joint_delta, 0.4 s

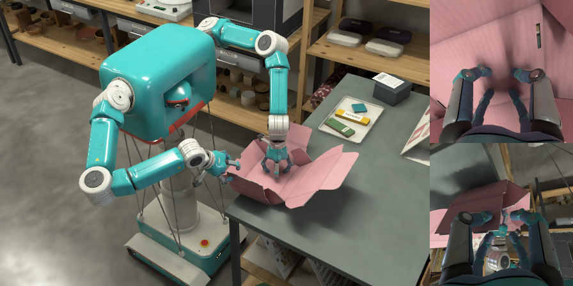R joints 46 63 -44 121 88 -57 -60, 422 -152 137, 18 64 -74, -53 70 48, 45, tips 0 -29 123, 28 0 124, 0 29 123, -28 0 124. L joints 105 16 -124 72 126 -48 -1, 494 42 16, 1 -1 -100, -50 86 -2, 44, tips 0 29 123, 30 0 123, 0 -28 123, -29 0 123. Torso joints 421. Base. Camera 1094 -1046 1206, -48 59 -65, 80 59 -6

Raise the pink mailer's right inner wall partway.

R606389436482425422616499t500501500i500500500m500500500r500500500 L493498497503497512503505t500505502i498500500m500499500r500500500 B500500500
